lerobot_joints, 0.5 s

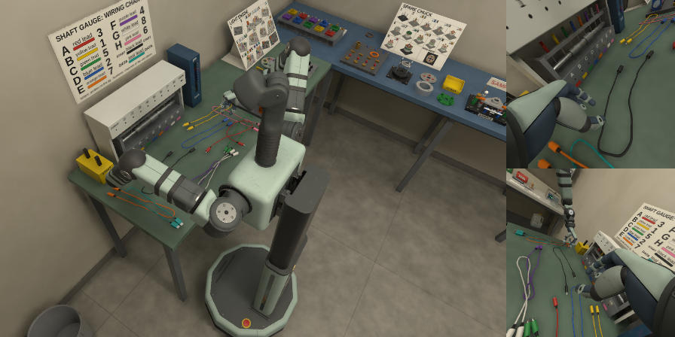R joints 161 37 -42 118 -53 -33 -65, 393 -301 1102, 4 42 -91, 67 66 33, 14, tips 13 21 105, 13 58 105, 6 36 62, -8 34 55. L joints 111 6 3 81 -35 -9 -18, 560 69 935, -24 -34 -91, -83 56 1, 14, tips 12 -21 105, 13 -58 105, 5 -36 62, -8 -34 55. Torso joints 807. Base. Camera -198 620 2106, 26 -56 -79, -85 -51 8
{"right_j1.pos": 161.0, "right_j2.pos": 37.2, "right_j3.pos": -41.6, "right_j4.pos": 117.5, "right_j5.pos": -52.8, "right_j6.pos": -33.4, "right_j7.pos": -65.5, "right_grip.pos": 17, "right_thumb_x.pos": 12.7, "right_thumb_y.pos": 20.6, "right_thumb_z.pos": 104.5, "right_index_x.pos": 12.7, "right_index_y.pos": 57.6, "right_index_z.pos": 105.1, "right_middle_x.pos": 5.5, "right_middle_y.pos": 36.3, "right_middle_z.pos": 62.4, "right_ring_x.pos": -8.2, "right_ring_y.pos": 33.7, "right_ring_z.pos": 55.4, "left_j1.pos": 110.9, "left_j2.pos": 5.8, "left_j3.pos": 2.7, "left_j4.pos": 81.0, "left_j5.pos": -35.3, "left_j6.pos": -9.0, "left_j7.pos": -18.4, "left_grip.pos": 17, "left_thumb_x.pos": 12.5, "left_thumb_y.pos": -20.9, "left_thumb_z.pos": 104.6, "left_index_x.pos": 12.7, "left_index_y.pos": -57.9, "left_index_z.pos": 105.2, "left_middle_x.pos": 5.4, "left_middle_y.pos": -36.4, "left_middle_z.pos": 62.4, "left_ring_x.pos": -8.3, "left_ring_y.pos": -33.5, "left_ring_z.pos": 55.3, "t1.pos": 806.7, "forward.pos": 0.0, "left.pos": 0.0, "turn_left.pos": 0.0}

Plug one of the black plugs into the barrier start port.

{"right_j1.pos": 160.9, "right_j2.pos": 37.4, "right_j3.pos": -41.7, "right_j4.pos": 117.3, "right_j5.pos": -52.9, "right_j6.pos": -33.6, "right_j7.pos": -65.5, "right_grip.pos": 17, "right_thumb_x.pos": 12.8, "right_thumb_y.pos": 20.8, "right_thumb_z.pos": 104.4, "right_index_x.pos": 12.7, "right_index_y.pos": 58.2, "right_index_z.pos": 105.2, "right_middle_x.pos": 5.5, "right_middle_y.pos": 36.2, "right_middle_z.pos": 61.7, "right_ring_x.pos": -8.2, "right_ring_y.pos": 33.7, "right_ring_z.pos": 55.5, "left_j1.pos": 110.9, "left_j2.pos": 5.6, "left_j3.pos": 2.8, "left_j4.pos": 80.9, "left_j5.pos": -35.1, "left_j6.pos": -9.1, "left_j7.pos": -18.3, "left_grip.pos": 17, "left_thumb_x.pos": 12.8, "left_thumb_y.pos": -21.4, "left_thumb_z.pos": 104.0, "left_index_x.pos": 12.4, "left_index_y.pos": -57.2, "left_index_z.pos": 105.1, "left_middle_x.pos": 5.4, "left_middle_y.pos": -36.5, "left_middle_z.pos": 62.6, "left_ring_x.pos": -8.4, "left_ring_y.pos": -33.3, "left_ring_z.pos": 55.2, "t1.pos": 806.7, "forward.pos": 7.0, "left.pos": -58.3, "turn_left.pos": -0.5}
